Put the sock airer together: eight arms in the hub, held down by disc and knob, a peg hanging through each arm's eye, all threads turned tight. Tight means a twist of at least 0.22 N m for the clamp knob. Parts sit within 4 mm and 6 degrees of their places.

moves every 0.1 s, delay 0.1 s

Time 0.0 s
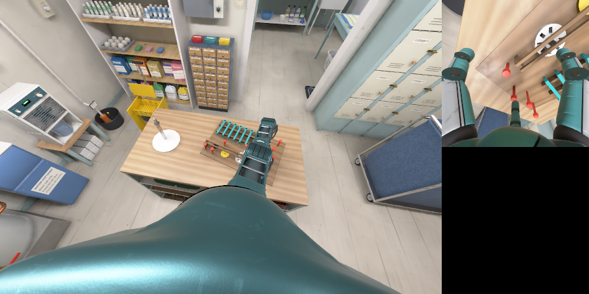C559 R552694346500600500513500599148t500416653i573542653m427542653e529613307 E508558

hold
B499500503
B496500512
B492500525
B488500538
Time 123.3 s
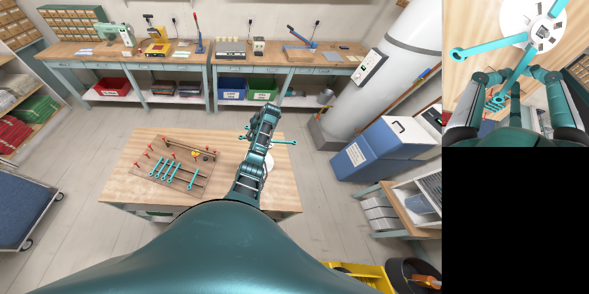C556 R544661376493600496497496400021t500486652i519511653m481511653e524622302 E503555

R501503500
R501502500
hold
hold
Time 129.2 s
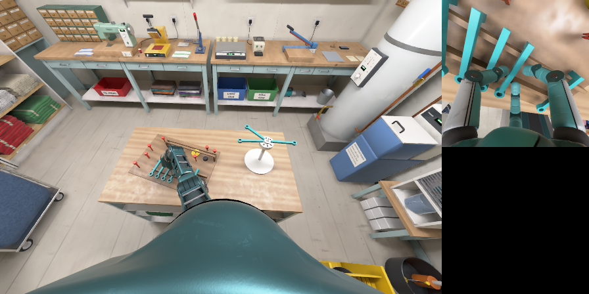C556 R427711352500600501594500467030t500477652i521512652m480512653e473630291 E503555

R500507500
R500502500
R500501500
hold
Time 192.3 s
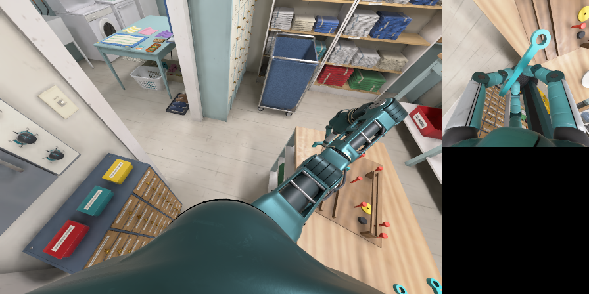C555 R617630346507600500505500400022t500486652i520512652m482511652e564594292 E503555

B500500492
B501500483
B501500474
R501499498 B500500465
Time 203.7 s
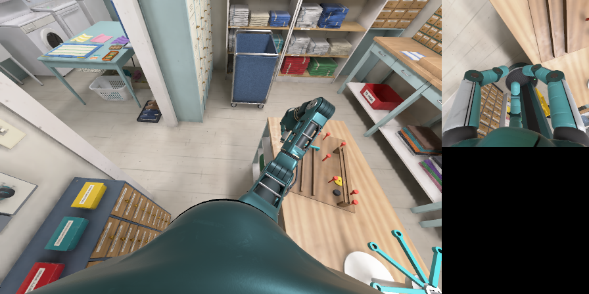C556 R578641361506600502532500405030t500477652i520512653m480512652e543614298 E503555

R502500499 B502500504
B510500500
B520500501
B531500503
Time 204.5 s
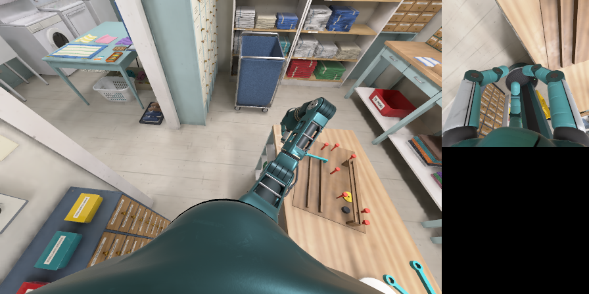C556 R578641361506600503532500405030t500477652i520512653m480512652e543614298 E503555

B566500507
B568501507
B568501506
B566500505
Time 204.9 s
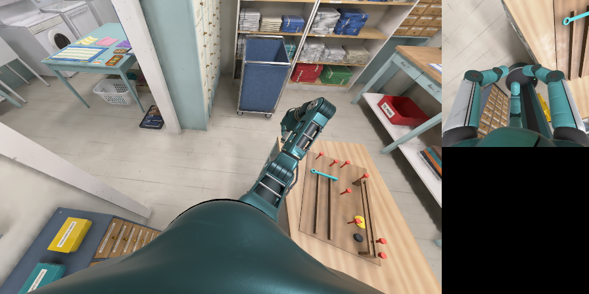C556 R578641361506600502532500405030t500477652i520512653m480512652e543614294 E503555

B563500504
B558500505
B550500505
B542500504
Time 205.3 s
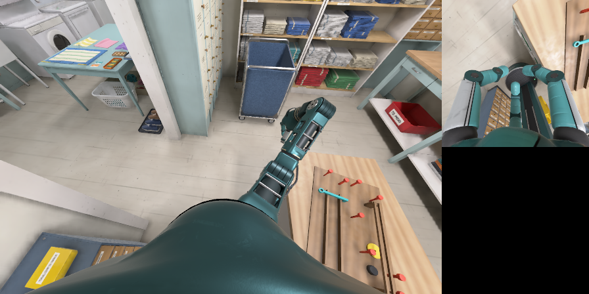C556 R578641361506600502532500405030t500477652i520512653m480512652e543614297 E503555

B533500504
B523500502
B512500501
B503500497
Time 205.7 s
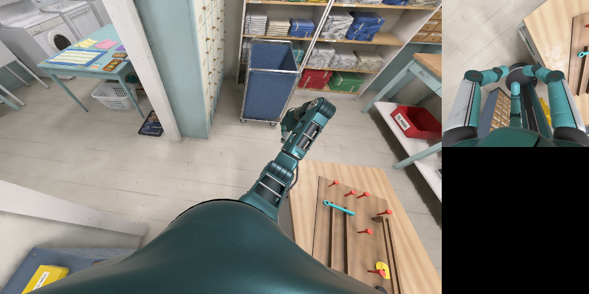C556 R578641361506600502532500405030t500477652i520512653m480512652e543614296 E503555

B500500489
B502500477
B505500467
R501502502 B506500458
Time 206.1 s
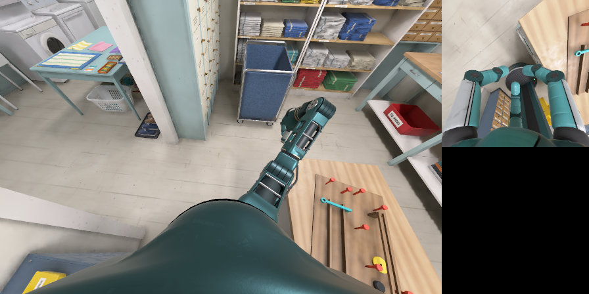C555 R578640362506600503532500405030t500477652i520512653m480512652e543614299 E503555

B507500451
R501500500 B508500443
R501499498 B509500436
B510499430
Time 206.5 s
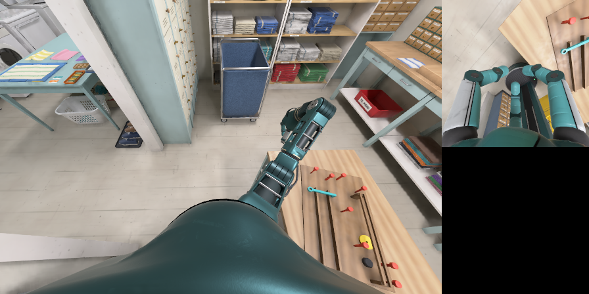C556 R578641361506600502532500405030t500477652i520512653m480512652e542614298 E503555

R501500499 B511499424
B511499422
B512499420
B512499418
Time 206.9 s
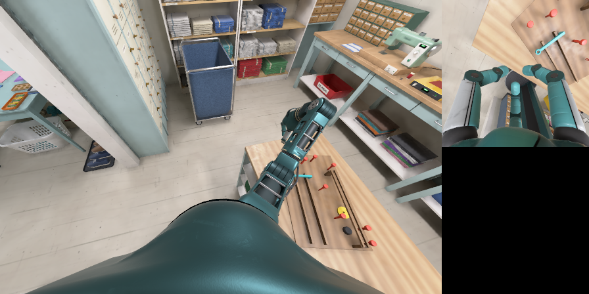C556 R579641361506600502532500405030t500477652i520512653m480512652e544614297 E503555

B512499418
B511499420
B511499423
B511499427
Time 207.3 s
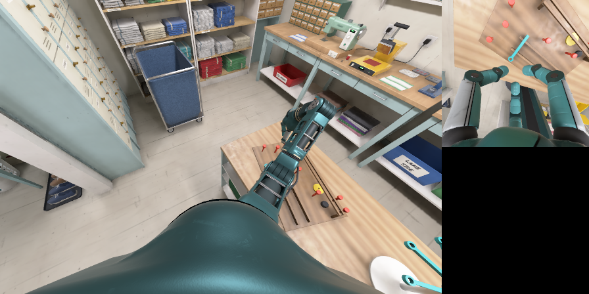C556 R578641361506600502532500405030t500477652i520512653m480512652e544614297 E503555

B510499432
B509499439
B507499447
R499499500 B506500455
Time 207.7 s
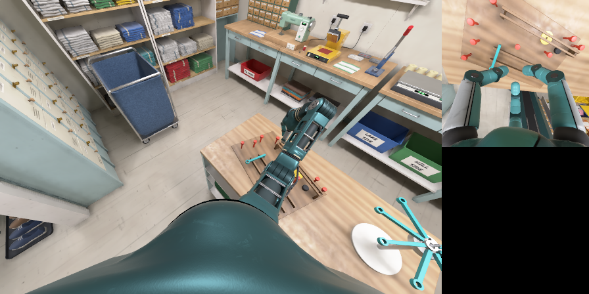C556 R578641361506600502532500405030t500477652i520512653m480512652e544614297 E503555

B505500463
B504500472
R499500501 B503500483
R498500501 B501500493
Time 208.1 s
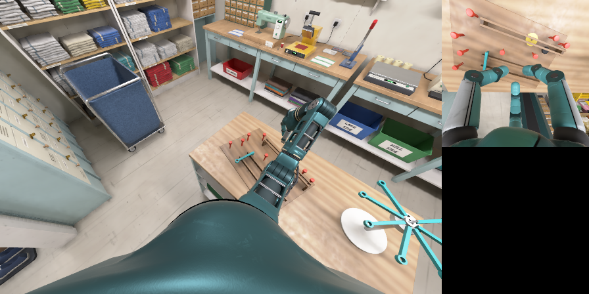C556 R578641361506600502532500405030t500477652i520512653m480512652e543614298 E503555

hold
hold
hold
hold
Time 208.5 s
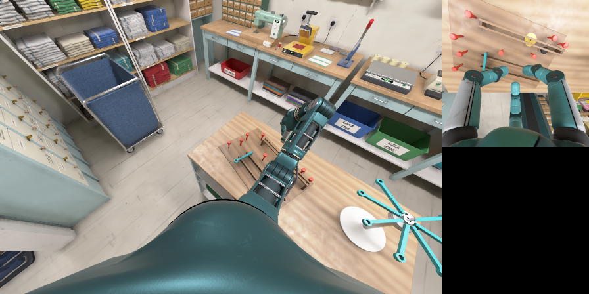C556 R578641361506600502532500405030t500477652i520512653m480512652e543614298 E503555

hold
hold
R500504500e500504500
R500510500e500510500
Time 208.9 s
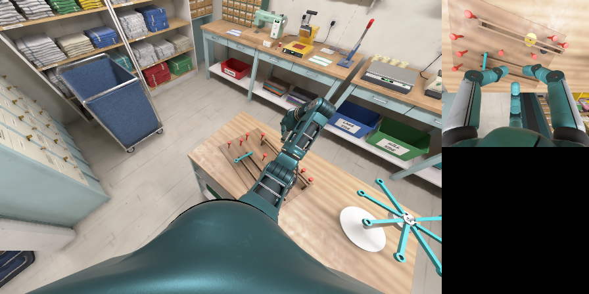C556 R578641361506600502532500405030t500477652i520512653m480512652e543614298 E503555

R500517500e500517500
R500523500e499522499
R500527500e499524499
R500524500e499523499
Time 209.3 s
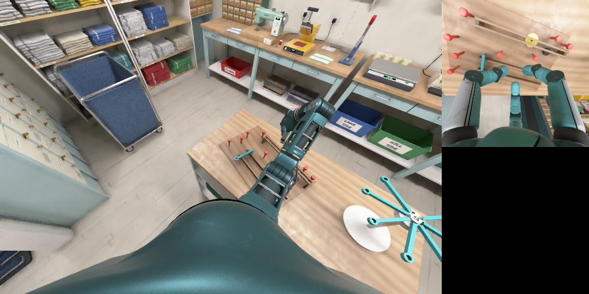C556 R578642361506600502532500405030t500477652i520512653m480512652e543614297 E503555

R500522500e500522500
R499521500e500522500
R499521500e500522500
R500521500e500522500
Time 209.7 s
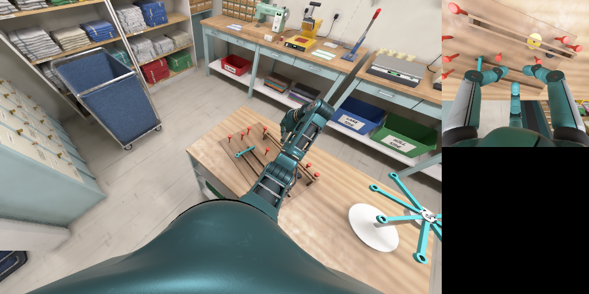C556 R578642361506600502532500405030t500477652i520512653m480512652e543613297 E503555

R500522500e500522500
R500521500e500521500
R500519500e500520500
R500515500e501519501
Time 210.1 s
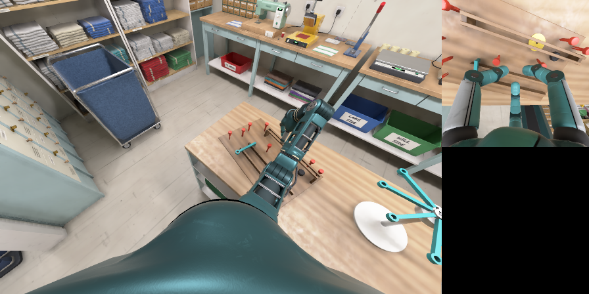C556 R578642361506600502532500405030t500477652i520512653m480512652e543614297 E503555

R500509500e501513501
R500503500
hold
hold
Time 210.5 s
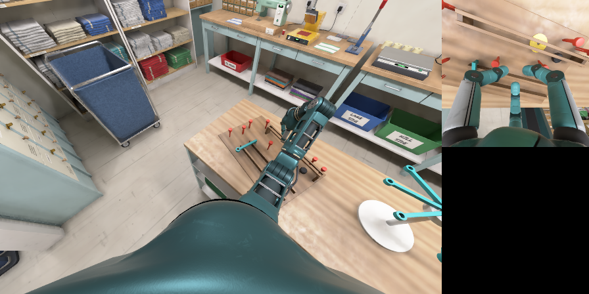C556 R578640361506600502532500405030t500477652i520512653m480512652e543614298 E503555

hold
hold
E492499
E469496
E436493
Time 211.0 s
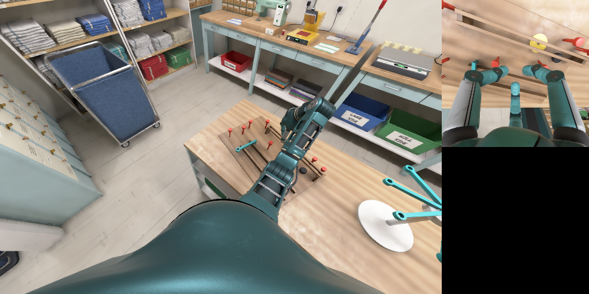C555 R576641363506600502534500406030t500477652i520512653m480512652e542614298 E502555

E403489
E378486
E368485
E373486
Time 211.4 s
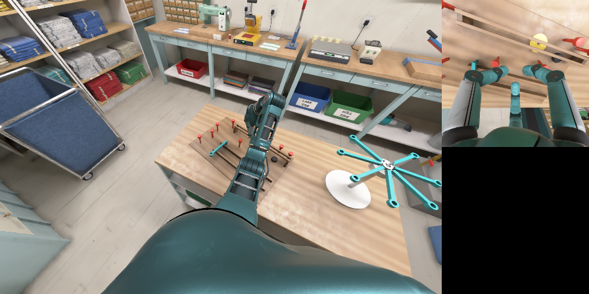C553 R529641380505600504562500422030t500477652i520512653m480512652e518614308 E483553

E396489
E431492
hold
hold
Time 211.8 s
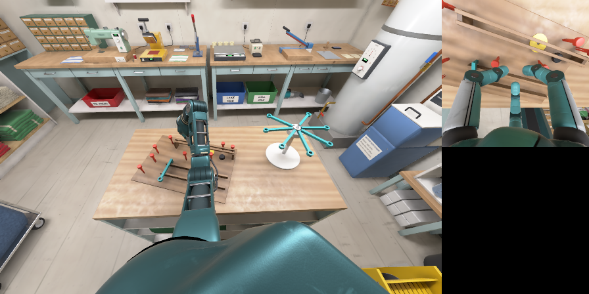C550 R457642376503600506591500459030t500477652i520512653m480512652e480616308 E456550

hold
hold
hold
hold
R498501499500498499500
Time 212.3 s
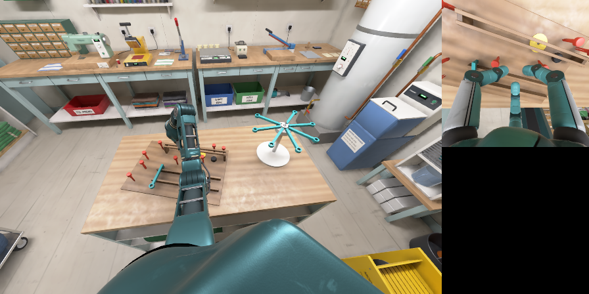C550 R449643374502600506593500464030t500477652i520512653m480512652e476616306 E453549

R495504498500495499500
R487510495499486497500
R478516492498476494500
R466522486497465494500
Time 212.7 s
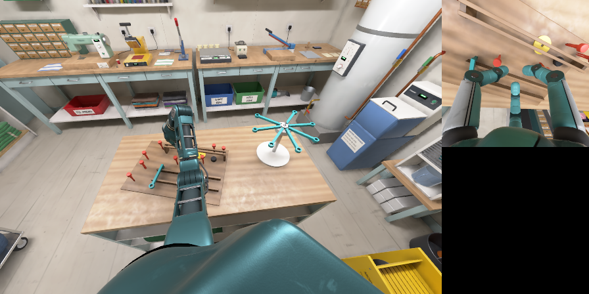C550 R444647372506600506598495483030t500477652i520512653m480512652e472614307 E453549

R458526481497457495500
R454527474496454498500
R453524470495454501500
R456521468495458503500
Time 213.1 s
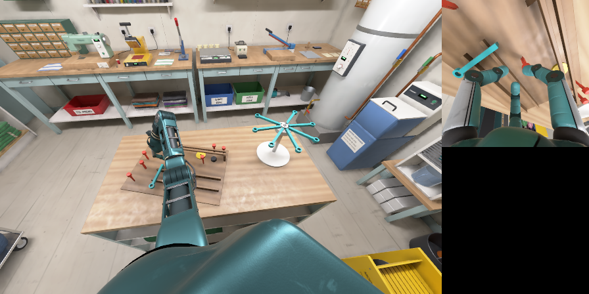C550 R426658361507600504588492547030t500477652i520512653m480512652e462609306 E453549

R462517469495465505500
R474512476496476505500
R486508486497487503500
R495506495499495502500
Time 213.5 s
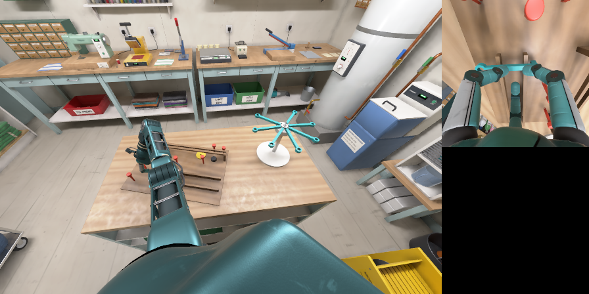C550 R414663351501600501565499576030t500477652i520512653m480512652e456606306 E453549

R499505499
R501504500500500500500
hold
hold
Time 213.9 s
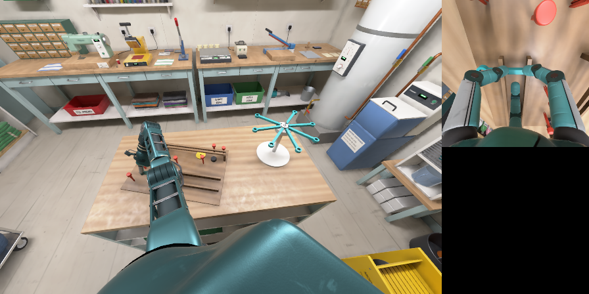C550 R413665351500600500563500577030t500477652i520512653m480512652e455605305 E453549

R500500500
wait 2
R501505499
R501510499
R501515499
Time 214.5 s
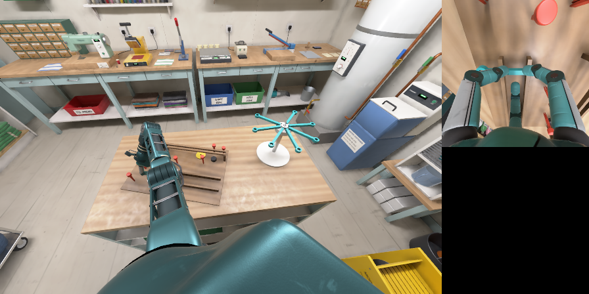C550 R414667350500600500563500577030t500477652i520512653m480512652e455606305 E453549

R500515500
R500512500
R500507500
hold
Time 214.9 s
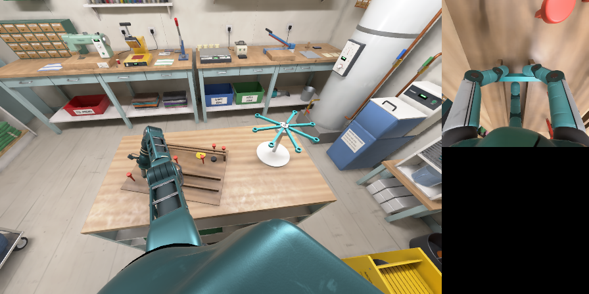C550 R414672350500600500563500577030t500477652i520512653m480512652e455605306 E453549

hold
hold
Rm508496501
hold
Rm509495500
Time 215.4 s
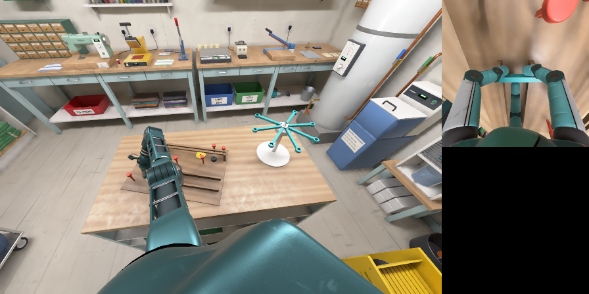C550 R414672350500600500563500577027t500477652i520512653m484509653e455605306 E453549

Rm511494497
Rm512493495
Rm512493494
Ri499500500m511494495
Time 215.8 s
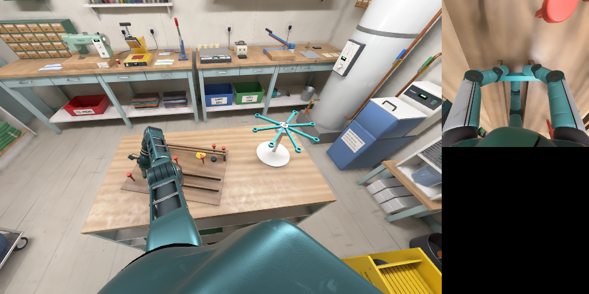C550 R414672350500600500563500577023t500477652i521512653m489506653e455605306 E453549

Ri499500500
Ri499500500
hold
hold
R500497500
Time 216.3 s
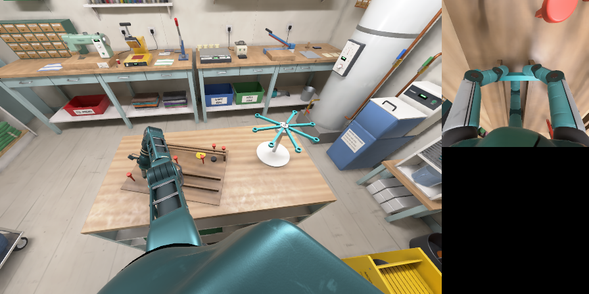C550 R414672350500600500563500577023t500477653i521512653m489506654e455605306 E453549

R499493500
R498486502501499500500
R494480504503497502500
R479475510510489506500
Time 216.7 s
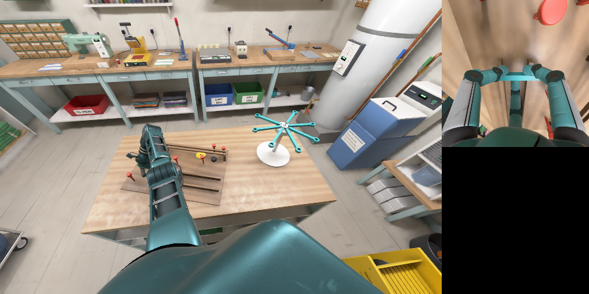C550 R413667351499600502562499579024t500476653i521512653m489506654e455605305 E453549

R464472515517480510500
R451469516522473513500
R446468513524469513500
R444466508524467513500
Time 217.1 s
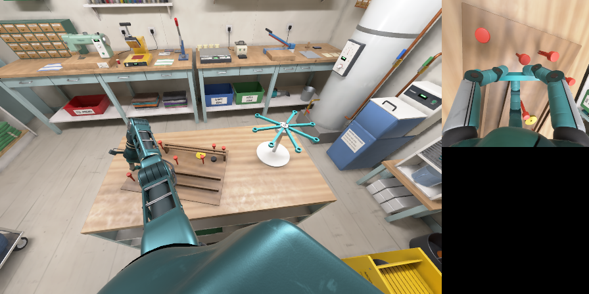C550 R393654358476593526531482593024t500476653i521512653m489506654e448601304 E453549

R444465503524466512500
R445465496524466512500
R446465490523465511500
R447464484523465510500
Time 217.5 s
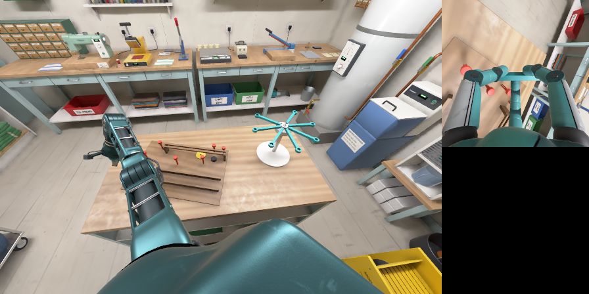C550 R368639357445575536490451587023t500476653i521512653m489506654e439596301 E453549

R449464478523464509500
R451465472524463508500
R454466467524463508500
R458468461524462507500
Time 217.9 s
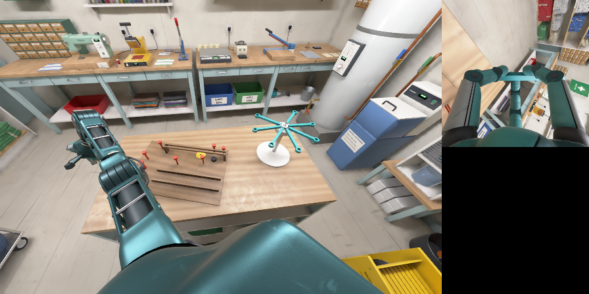C550 R347623345420556522460423550023t500476653i521512653m489506654e432590296 E453549

R462470458524461506500
R467473455524461505500
R471475453524461504500
R476479452525461503500
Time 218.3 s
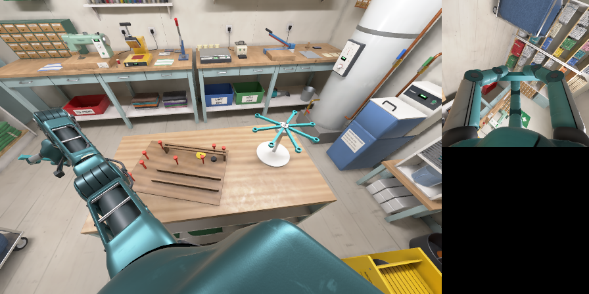C550 R332611325412547490453412493023t500476653i521512653m489506654e424585290 E453549

R482482453525462502500
R487485453525461501500
R490487456525461501500
R494491459526462500500
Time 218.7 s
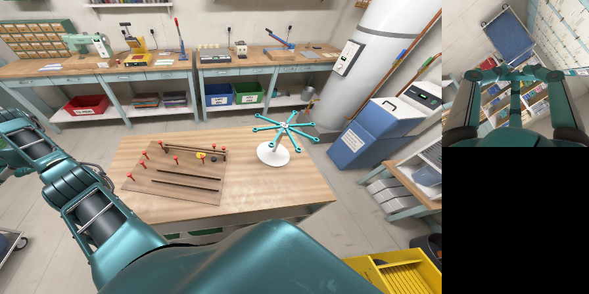C550 R326605307423553464471421446023t500476653i521512653m489506654e419580285 E453549

R497493461527463499500
R500494466527463498500
R502496470527463497500
R504496475528463496500
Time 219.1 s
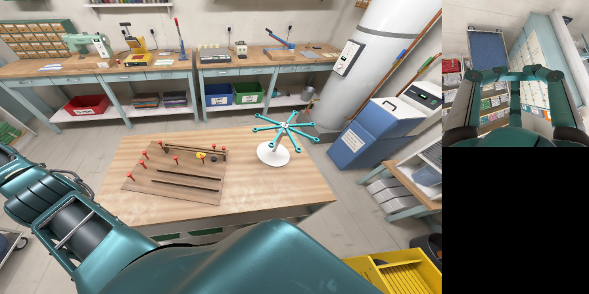C550 R326603291448571452510450414023t500476653i521512653m489506654e414576277 E453549

R504496480528464495500
R504495485528465495500
R503494488529465495500
R502494493529467494500
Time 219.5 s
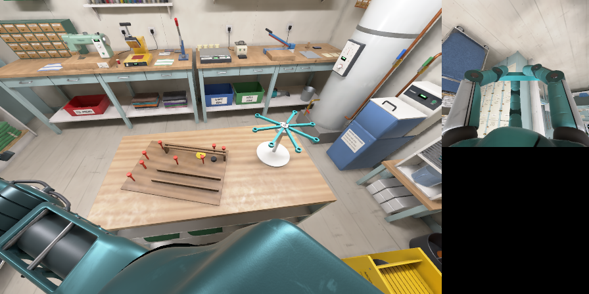C550 R329601283480594471560488421023t500476653i521512653m489506654e409570266 E453549

R501494496528470494500
R500497498521477495500
R500501500514485497500
R500503501507492499500
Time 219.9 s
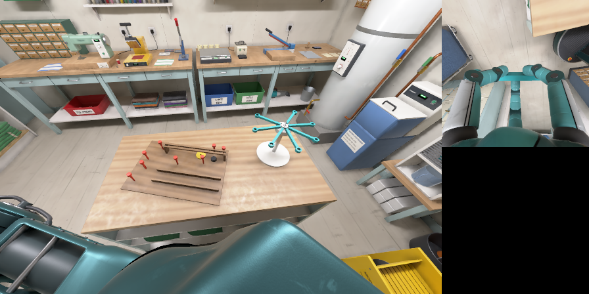C550 R329600283492600496582504443023t500476653i521512653m489506654e407569260 E453549

R500504501503497499500
hold
R501500500500500500500
hold
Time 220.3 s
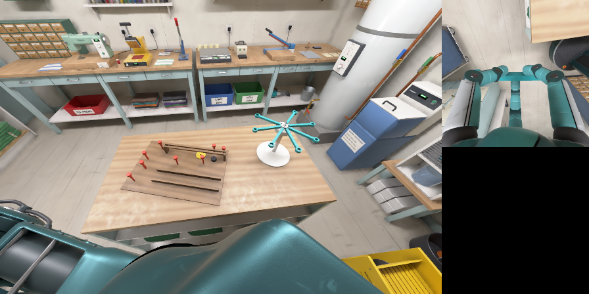C550 R329601283493600500585506448023t500476653i521512653m489506654e407571259 E453549

R500500500
hold
hold
B500500501
